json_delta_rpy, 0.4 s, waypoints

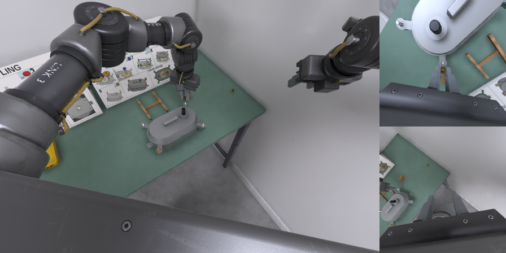R 531 -221 338, 50 5 -86, 10 -100 0, 41. L 626 130 111, 0 0 -100, 23 97 0, 12. Base. Head 11 57. Camera 119 13 678, 53 10 -84, 19 -98 0

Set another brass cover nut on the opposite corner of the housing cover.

{"right": {"position": {"x": 0.1, "y": -0.2, "z": -0.5}, "rotation": {"roll": -0.1, "pitch": 0.2, "yaw": 0.4}}, "left": {"position": {"x": -0.3, "y": 0.2, "z": -0.1}, "rotation": {"roll": 0.0, "pitch": -0.1, "yaw": 18.5}, "grip": 0.00}, "base": {"forward": 0.0, "left": 0.0, "turn_left": -0.1}}
